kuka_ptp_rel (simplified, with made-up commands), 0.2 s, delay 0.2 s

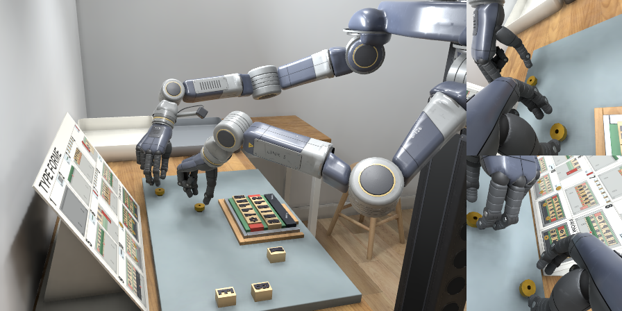R joints 28 71 -72 39 99 -62 -61, 669 -182 71, 4 6 -100, 51 86 7, 36, tips 15 22 124, 24 72 125, 6 73 126, -10 40 66, -22 39 60. L joints 7 55 -56 63 57 -60 -22, 581 -70 63, 4 -6 -100, -49 87 -7, 36, tips 15 -21 124, 24 -72 126, 7 -72 125, -10 -40 66, -22 -39 60. Torso joints 586. Base. Camera 756 858 518, -25 -90 -35, -97 26 3

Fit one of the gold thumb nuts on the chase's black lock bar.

R: GRIP(35.7)
L: PTP_REL {A1 -0.29, A2 -0.68, A3 -0.01, A4 -0.97, A5 -0.07, A6 1.04, A7 -0.83}
L: GRIP(36.3)
